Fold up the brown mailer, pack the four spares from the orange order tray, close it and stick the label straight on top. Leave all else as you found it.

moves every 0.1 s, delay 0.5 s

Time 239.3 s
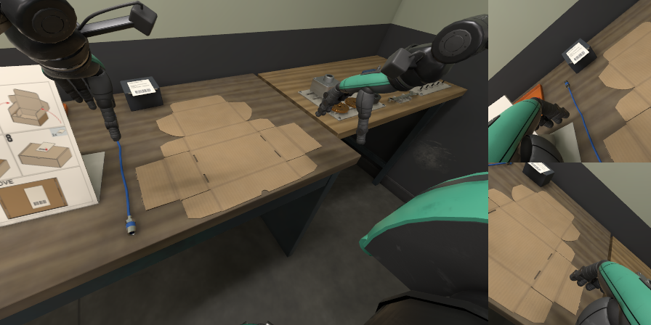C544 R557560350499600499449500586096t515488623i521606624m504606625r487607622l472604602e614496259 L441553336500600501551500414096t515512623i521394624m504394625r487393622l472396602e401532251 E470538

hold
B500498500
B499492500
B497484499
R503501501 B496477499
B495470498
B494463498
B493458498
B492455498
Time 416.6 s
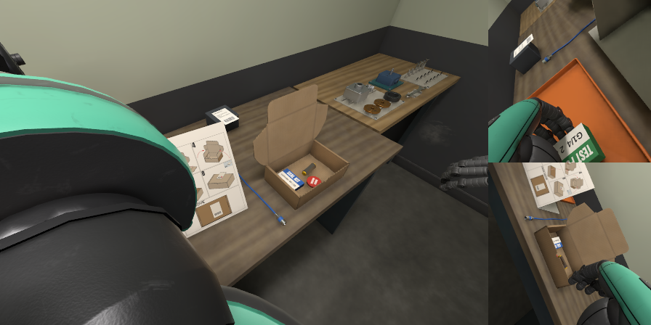C545 R622587318510594534412493546088t515496624i521598626m504598625r488599622l472599605e596566227 L391633372499600503422501437040t516486624i522430625m504431625r487432622l473434609e409524321 E546546

L536470529508490499500
L541471524507491498500
L545472518506493497500
L547474513505494496500
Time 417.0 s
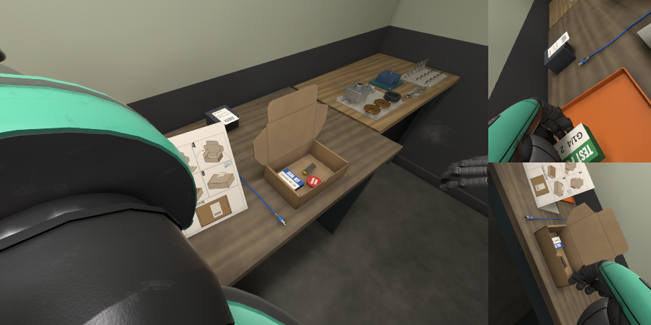C545 R622587318510594533412493547088t515496624i521598626m504598625r488599622l472599605e596566227 L398620389496599513435507425040t516486624i522430625m504431625r487432622l473434609e408514318 E546546

L549475509505496496500t499478496m500506498l501500500
L550476506504497496500
L551477503503498496500
L551478500503498495500
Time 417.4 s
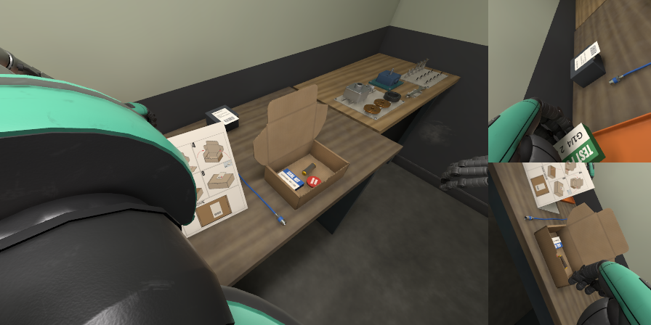C545 R622587318510594533412493546088t515496624i521598626m504598625r488599622l472599605e596566227 L414608401495597522446516417040t516486624i522430625m504431625r487432622l473434609e408506314 E546546

L552478498503498495500e489524493
L552478497503499496500
L551478495502499496500
L551477494502499496500
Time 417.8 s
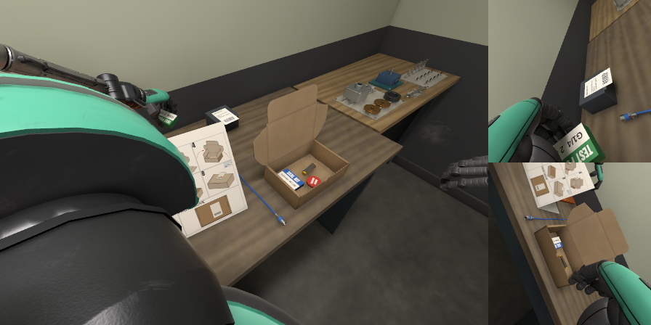C545 R622587318510594533412492546088t515496624i521598626m504598625r488599622l472599605e596566227 L435597405498596528452524415040t516486624i522430625m504431625r487432622l473434609e404507308 E546546

L550477492502500496500
L550475490501500496500
L548475488500500497500
L548473486500500498500
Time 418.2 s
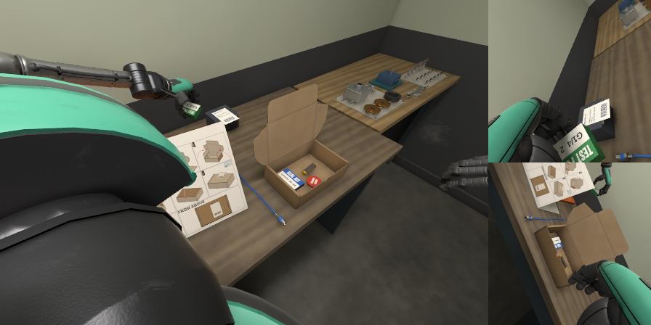C545 R622587318510594534412492546088t515496624i521598626m504598625r488599622l472599605e596566227 L457588405503595532456530416040t516486624i522430625m504431625r487432622l473434609e400515305 E546546

L546472484499501498500
L545471481
L543471477498502500500
L542473474497503501500
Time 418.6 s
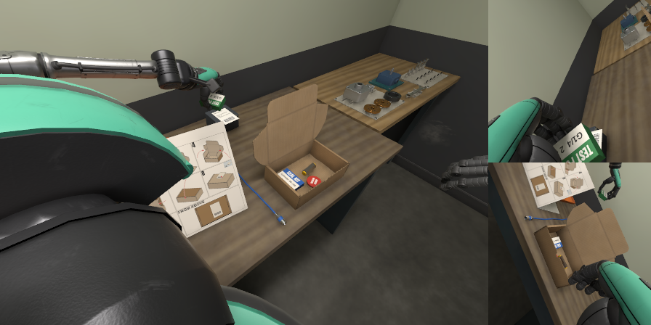C545 R622587318510594534412493546088t515496624i521598626m504598625r488599622l472599605e596566227 L478578401508594534458534416040t516486624i522430625m504431625r487432622l473434609e401520309 E546546

L541480472496505502500
L540489470496507503500
L539503470496509502500
L537518473497512501500t498478496r501504499l500501500
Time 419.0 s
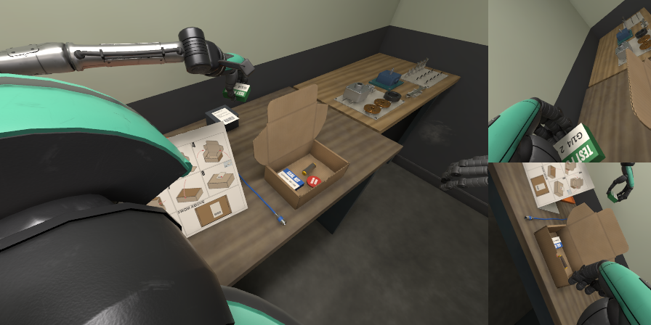C545 R622587318510594533412493547088t515496624i521598626m504598625r488599622l472599605e596566227 L497567394510594532458534416040t516486624i522430625m504431625r487432622l473434609e406523317 E546546

L535531476498514501500
L532539480498514501500
L529543483498514500500
L527546486498513500500
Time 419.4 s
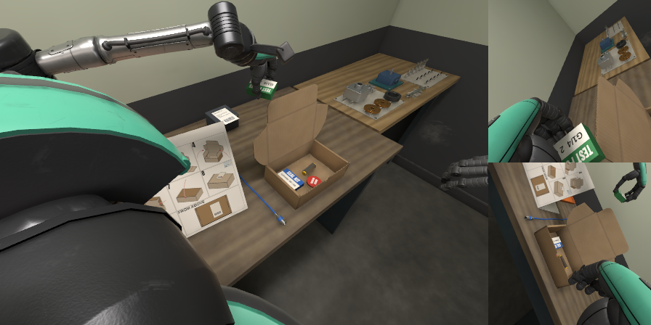C545 R622587318510594533412493547088t515496624i521598626m504598625r488599622l472599605e596566227 L514560382510596527450528418040t516486624i522430625m504431625r487432622l473434609e414528326 E546546

L525548490497513500500e517514509
L523550493496512501500e519514509
L520549499495510503500
L515549504494508506500
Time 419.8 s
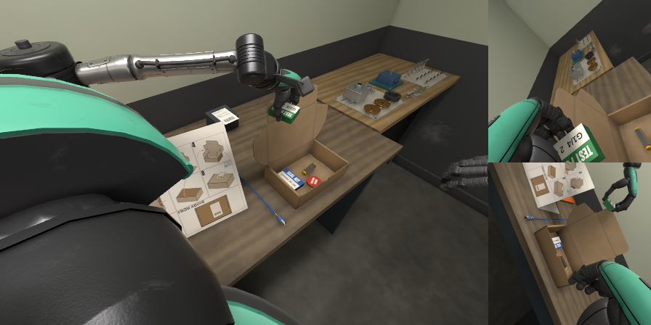C545 R622587318510594534412493547088t515496624i521598626m504598625r488599622l472599605e596566227 L529574373512597521435524428040t515486624i522430625m504431625r488432622l473434609e421533332 E546546

L510548509493505508500
L504549513492501509500
L500550512494499508500
L499551507497499504500
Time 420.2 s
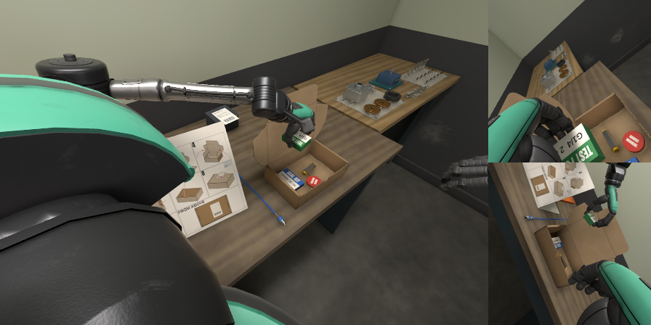C545 R622587318510594534412493547088t515496624i521598626m504598625r488599622l472599605e596566227 L540594369514598514422520440040t515486624i522430625m504431625r488432622l473434609e429539336 E546546

L499547503499499501500
L498539501e511512499
L498528501
L499518500500500500500
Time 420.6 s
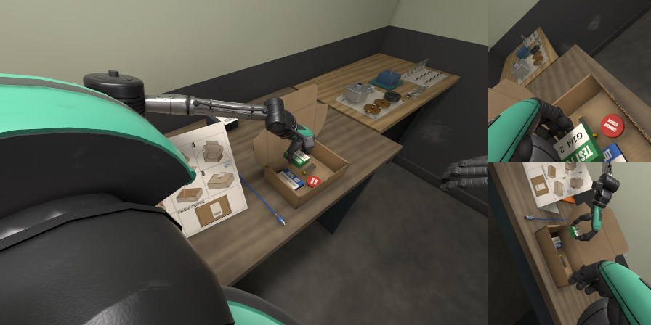C545 R622587318510594533412493547088t515496624i521598626m504598625r488599622l472599605e596566227 L543615372503600502418503443040t515486624i522430625m504431625r488432622l473434609e439547340 E546546

L499512500
L500507500
L500504500
hold
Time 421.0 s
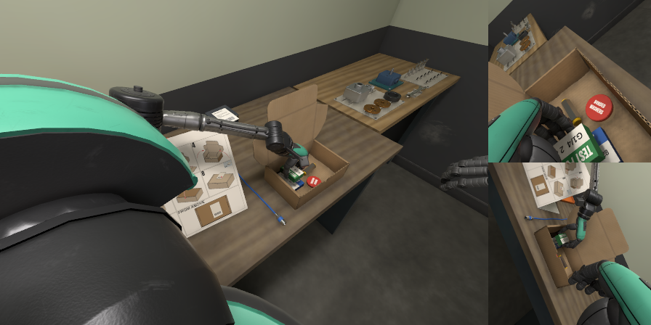C545 R622587318510594534412493547088t515496624i521598626m504598625r488599622l472599605e596566227 L543634374500600500418500442040t515486624i522430625m504431625r488432622l473434609e446554339 E546546

hold
hold
R501500496 L500500500t500489499i499506499m500503499r500502499
R501500492 L500501500t499500500i500501500m500501500r500501500l500500501
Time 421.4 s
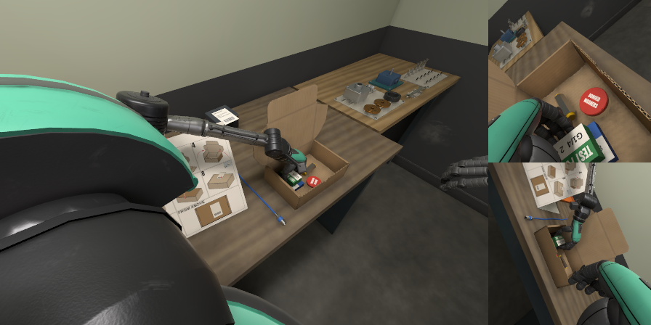C545 R622587318510594534412492546088t515496624i521598626m504598625r488599622l472599605e596566227 L543639374500600500418500442040t515486624i522430625m504431625r488432622l473434609e448556339 E546546

R502500488 Lt500501500i500499500m500499500r500499500l500499500
R502500487 L500498499t500501500i500498500m500498500r500498500l500498500
R502500485 L500488499t500501500i500497500m500497500r500497500l500497499
R502500484 L500476498t500502500i500497500m500497500r500497500l500496500
R502500483 L502465495501502500500t500507500i500490500m500488500r500488500l500487500
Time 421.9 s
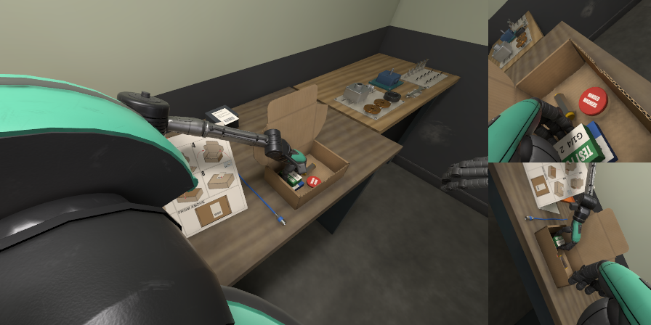C545 R622588316510594533412493547088t515496624i521598626m504598625r488599622l472599605e596566227 L543640374500600500418500442041t515487624i521430625m504430625r488431622l473434609e448557339 E546546

R503500482 L505458490501506500500t500506500i500489500m500488500r500486500l500481500
R503500481 L507455484502511501500t500502500m500490500
R503500480 L508457479503515501500t500498500i500495500
R503501480 L509463476503517500500
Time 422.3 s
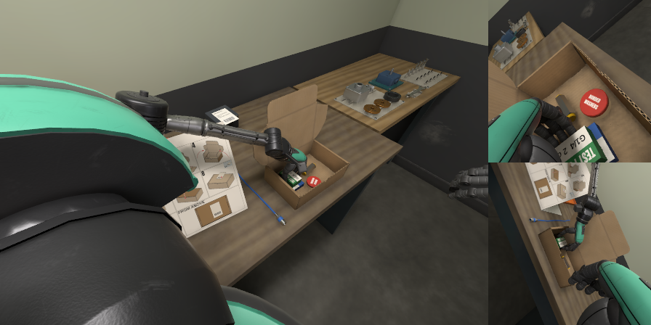C545 R623588311510594534412492546088t515496624i521598626m504598625r488599622l472599605e597569223 L543637374500600500418500442046t515489624i521427625m504428625r488429622l473432609e448556339 E546546

R503501481 L508469476503518500500t500498500
R503501481 L508474476503518501500
R503500481 L508477477503518501500
R503500481500499500500 L508480477503518500500
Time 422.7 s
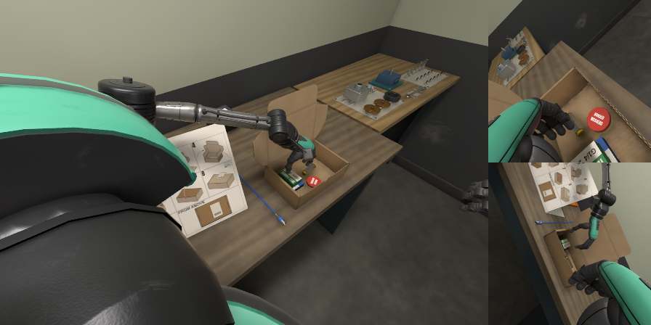C545 R624588303510594534412492546088t515496624i521598626m504598625r488599622l472599605e598572217 L545619369500600503412501452063t515494624i521416625m504416625r488415622l473413609e443550340 E546546

R503501481 L507482477503518500500
R503500481 L507484477503518500500e504492503
R502500482 L507484477503518500500e505493503
R502500484 L506485477503518501500
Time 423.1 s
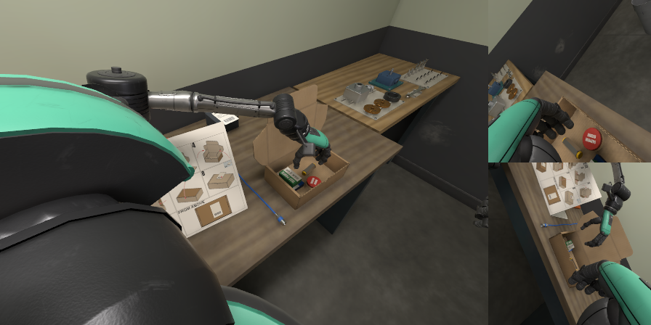C545 R625588295510594534412493546088t515496624i521598626m504598625r488599622l472599605e598574210 L549607359501600508403503476061t515492624i521415625m504415625r488415622l473412609e441546341 E546546

R503500486 L506486478503518501500
R502501488 L507487479503518500500
R501500489 L507488479503518500500
R501500491 L505490482503515500500
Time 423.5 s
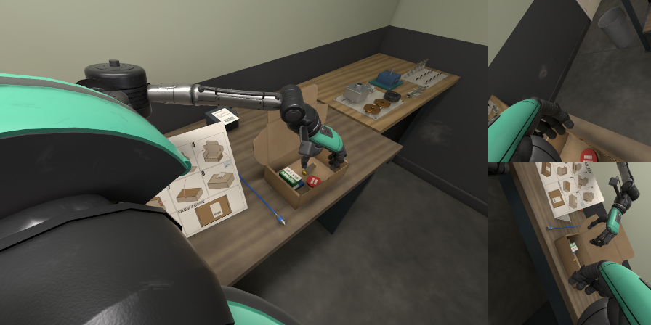C545 R626588287510594534411493546088t515496624i521598626m504598625r488599622l472599605e598576204 L552599349503599513400503503061t515492624i521415625m504415625r488415622l473412609e442543341 E546546

R502500492e503497491 L504492486502512500500
Re503496493 L502496492501507500500
L501499497
hold
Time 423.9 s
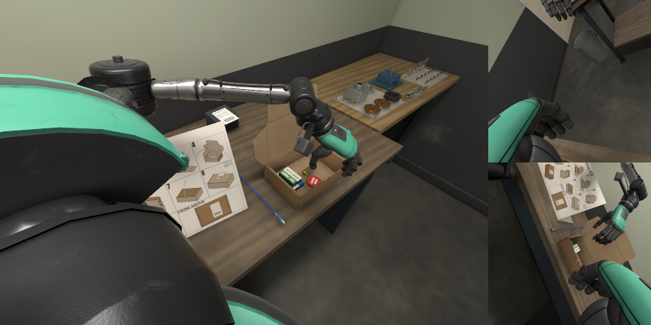C545 R627588281510594534411493546088t515496624i521598626m504598625r488599622l472599605e598577200 L555593340507598517404502529061t515492624i521415625m504415625r488415622l473412609e445542342 E546546

hold
hold
hold
B501499502
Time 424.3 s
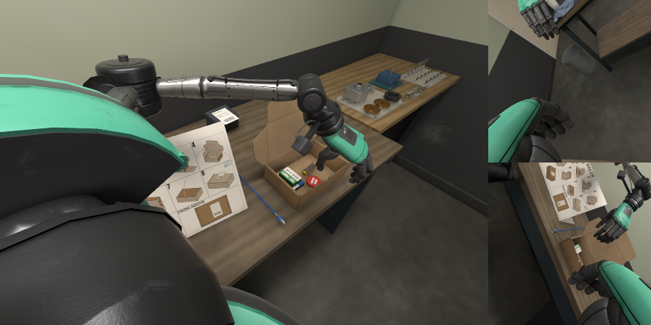C545 R628589279509594534411493545088t515496624i521598626m504598625r488599622l472599605e599576196 L556591335509598519410500543061t515492624i521415625m504415625r488415622l473412609e447542343 E546546

B502496507
B505491514
B507486521
B510482529
B513478537
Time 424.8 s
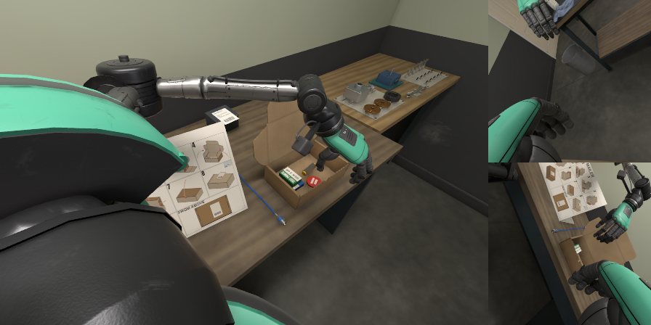C545 R628589279509594534411493546088t515496624i521598626m504598625r488599622l472599605e599576196 L556591335509598519409500542061t515492624i521415625m504415625r488415622l473412609e448542343 E546546

B516473544
B518469550
B520465556
B523462562
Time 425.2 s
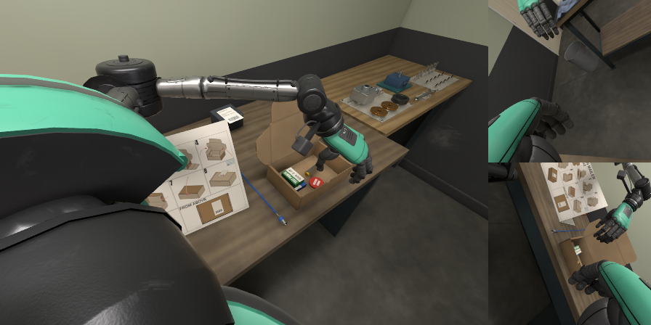C545 R628588279510594534411493546088t515496624i521598626m504598625r488599622l472599605e598576195 L556591335509598519409501542061t515492624i521415625m504415625r488415622l473412609e448542344 E546546

B525459567
B527457572
L501500501 B528454576
B530452580
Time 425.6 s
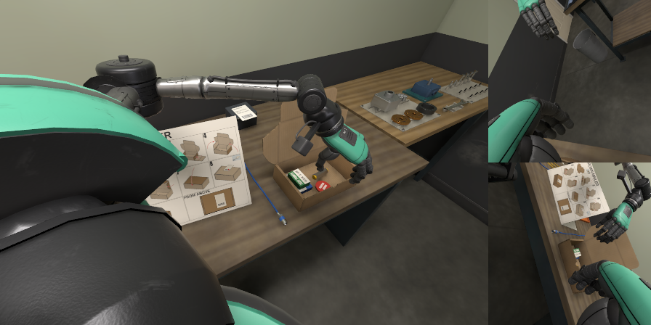C545 R628588279510594534411493546088t515496624i521598626m504598625r488599622l472599605e596576195 L556591335509598519409501542061t515492624i521415625m504415625r488415622l473412609e448542345 E546546

B531450582
B532449584
B533449586
B533448587
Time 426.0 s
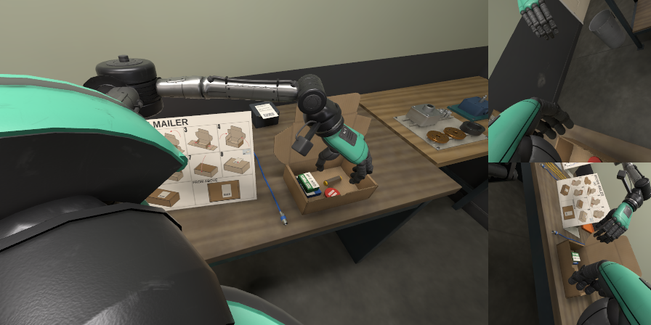C545 R628589279509594534411493546088t515496624i521598626m504598625r488599622l472599605e595576195 L556591335509598519409500542061t515492624i521415625m504415625r488415622l473412609e448542346 E546546

B533448586
B532449585
B532450584
B531450582
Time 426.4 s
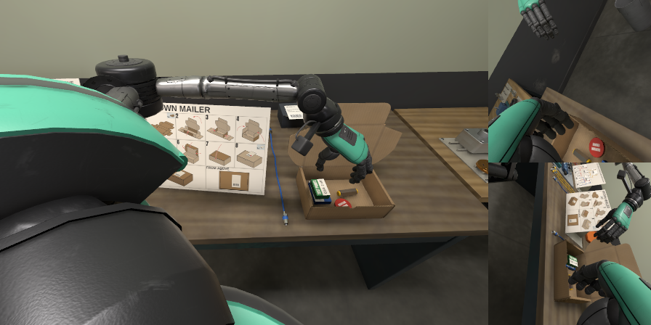C545 R628589279509594534411493546088t515496624i521598626m504598625r488599622l472599605e595576195 L556591335509598519409500542061t515492624i521415625m504415625r488415622l473412609e448542346 E546546

B530452579
B528455576
B527457572
B525459567
